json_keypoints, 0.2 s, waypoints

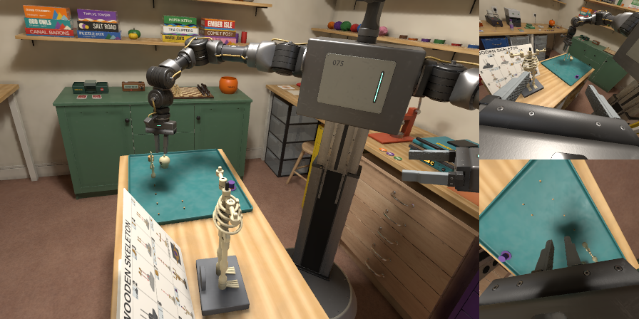R 346 -644 202, 12 6 -99, 36 -93 -1, 22. L 526 183 467, -13 -95 -28, -99 13 0, 110. Base. Camera 1179 77 726, -81 -36 -45, -44 89 8
{"right": {"points": [331.9, -650.8, 321.1, 338.8, -624.2, 202.4, 353.9, -663.1, 201.9]}, "left": {"points": [541.1, 297.5, 500.4, 461.5, 191.6, 467.6, 590.4, 174.6, 467.1]}, "base": [0.0, 0.0, 0.000]}

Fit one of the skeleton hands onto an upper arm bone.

{"right": {"points": [306.7, -697.4, 300.6, 311.7, -669.8, 182.1, 332.3, -706.1, 181.9]}, "left": {"points": [541.5, 297.5, 500.2, 461.8, 191.6, 467.5, 590.7, 174.6, 466.9]}, "base": [0.0, -0.2, 0.000]}
